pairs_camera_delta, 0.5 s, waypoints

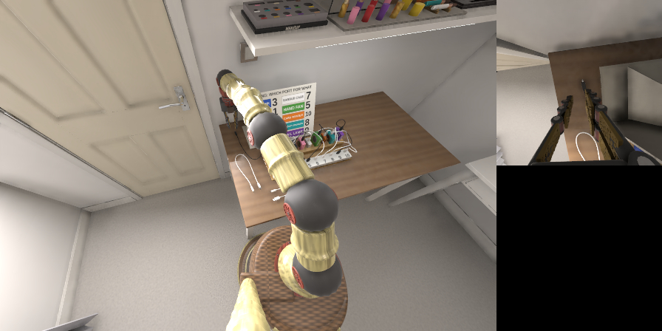R -93 -241 975, 2 51 86, 98 -17 8, 27. Base. Camera 816, 0 -51 -86

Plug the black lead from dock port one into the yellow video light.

position x=+16 y=+35 z=+59 rotation rx=+1.4 ry=+5.5 rz=-1.9 | base forward=+0 left=+0 turn_left=+0.0
